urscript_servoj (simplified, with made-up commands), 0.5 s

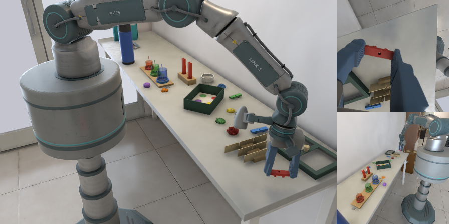R joints 43 74 58 -2 53 -104, 525 -477 61, -9 4 -100, -88 47 9, 56. Torso joints 377. Base. Camera 35 -1042 685, 25 82 -51, 95 -32 -4
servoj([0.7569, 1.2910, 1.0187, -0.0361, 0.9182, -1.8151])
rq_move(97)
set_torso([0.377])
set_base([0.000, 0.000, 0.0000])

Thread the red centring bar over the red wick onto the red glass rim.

servoj([0.7421, 1.2467, 1.0958, -0.0356, 0.8845, -1.7998])
rq_move(114)
set_base([0.000, 0.000, 0.0001])
